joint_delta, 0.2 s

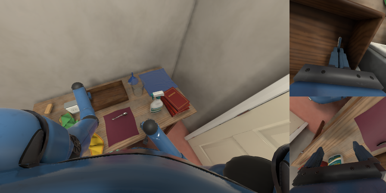R joints -52 -10 129 -15 -107 46, 315 -1 88, 31 0 -95, 0 100 0, 94. L joints 39 29 68 -6 -96 -7, 478 566 18, -5 9 -99, -54 84 10, 7. Torso joints 736. Base. Camera 100 8 790, 55 7 -83, 12 -99 0

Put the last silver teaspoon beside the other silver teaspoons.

L497496522499486501493 B500500500
